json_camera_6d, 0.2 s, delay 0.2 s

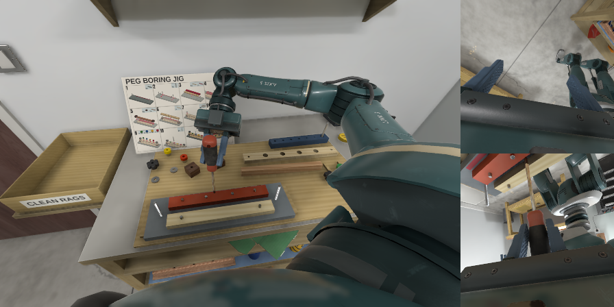R -46 16 435, -18 97 -16, 98 15 -15, 30. L -558 284 1, 0 74 67, 81 -39 44, 110. Base. Head -36 42. Camera 501, 0 -74 -67
{"right": {"position": [-0.046, 0.016, 0.435], "rotation": [0.118, 0.181, 0.976, 0.977, 0.152, -0.146], "gripper": 0.030}, "left": {"position": [-0.558, 0.284, 0.001], "rotation": [-0.586, -0.541, 0.603, 0.810, -0.391, 0.437], "gripper": 0.110}, "base": [0.000, 0.000, 0.000], "head": [-0.626, 0.731]}

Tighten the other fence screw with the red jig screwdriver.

{"right": {"position": [-0.072, 0.019, 0.434], "rotation": [-0.152, 0.180, 0.972, 0.974, -0.140, 0.178], "gripper": 0.000}, "left": {"position": [-0.558, 0.284, 0.001], "rotation": [-0.586, -0.541, 0.603, 0.810, -0.392, 0.436], "gripper": 0.110}, "base": [0.000, 0.000, 0.000], "head": [-0.625, 0.731]}
